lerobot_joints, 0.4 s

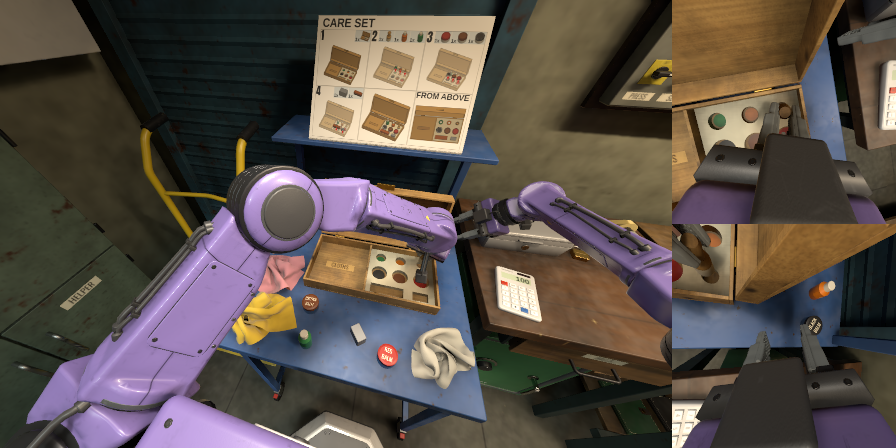R joints 100 34 65 54 -24 -67 -87, 705 -212 921, 27 51 -82, 87 25 44, 45. L joints 126 -17 40 74 -47 -41 66, 591 -115 905, 47 -16 -87, -32 -95 0, 17. Torso joints 691. Base. Camera 129 22 1411, 69 20 -69, 27 -96 0
{"right_j1.pos": 100.4, "right_j2.pos": 33.9, "right_j3.pos": 65.4, "right_j4.pos": 54.0, "right_j5.pos": -24.4, "right_j6.pos": -67.4, "right_j7.pos": -87.2, "right_grip.pos": 48, "left_j1.pos": 125.6, "left_j2.pos": -16.5, "left_j3.pos": 40.0, "left_j4.pos": 73.8, "left_j5.pos": -46.9, "left_j6.pos": -41.1, "left_j7.pos": 66.2, "left_grip.pos": 18, "t1.pos": 691.0, "forward.pos": 0.0, "left.pos": 0.0, "turn_left.pos": 0.0}

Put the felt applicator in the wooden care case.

{"right_j1.pos": 100.3, "right_j2.pos": 33.9, "right_j3.pos": 65.4, "right_j4.pos": 54.0, "right_j5.pos": -24.4, "right_j6.pos": -67.4, "right_j7.pos": -87.2, "right_grip.pos": 48, "left_j1.pos": 121.8, "left_j2.pos": -16.0, "left_j3.pos": 40.8, "left_j4.pos": 72.7, "left_j5.pos": -52.6, "left_j6.pos": -41.2, "left_j7.pos": 69.2, "left_grip.pos": 12, "t1.pos": 691.1, "forward.pos": 0.0, "left.pos": 0.0, "turn_left.pos": 0.0}
